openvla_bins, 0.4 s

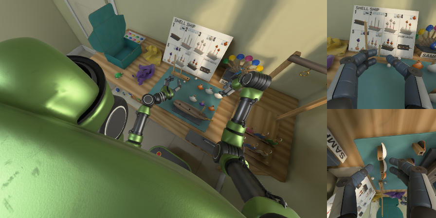R 376 -119 734, -26 24 94, -54 77 -34, 35, tips 0 -27 145, 12 25 146, -12 25 147. L 76 -188 759, 45 -78 44, 89 41 -20, 20, tips 0 19 145, 12 -18 146, -12 -18 146. Base. Camera 1492, 0 -44 -90

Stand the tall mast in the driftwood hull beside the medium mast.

128 128 128 128 128 128 71 128 128 128 128 128 128 128 128 128 119 74 165 128 128 128 41 128 128 128 128 128 128 128 128 128 128 128 128
